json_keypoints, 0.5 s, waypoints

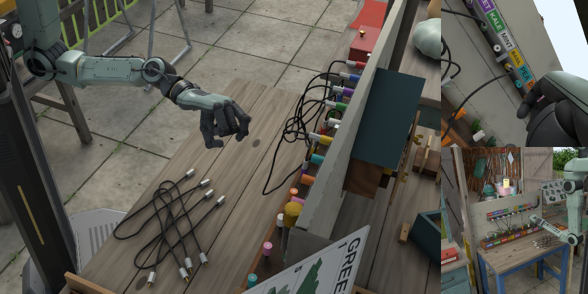R 428 -384 220, 14 -70 -70, 59 -51 63, 26, tips 22 25 128, 22 88 130, 8 53 89, -13 49 79. Base. Camera 163 -1175 980, 21 70 -68, 96 -29 0
{"arm": {"points": [410.9, -300.2, 304.0, 414.3, -372.1, 205.2, 441.6, -395.7, 234.2], "thumb": [22.3, 24.9, 128.4], "index": [22.0, 88.1, 130.3], "middle": [8.0, 52.7, 89.1], "ring": [-13.3, 48.7, 79.4]}, "base": [0.0, 0.0, 0.000]}

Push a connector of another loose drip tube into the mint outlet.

{"arm": {"points": [378.5, -297.2, 243.7, 390.7, -307.9, 122.5, 402.0, -351.3, 136.6], "thumb": [22.3, 24.8, 128.5], "index": [21.7, 88.5, 130.3], "middle": [8.0, 52.7, 89.2], "ring": [-13.3, 48.8, 78.7]}, "base": [0.1, 0.0, 0.000]}
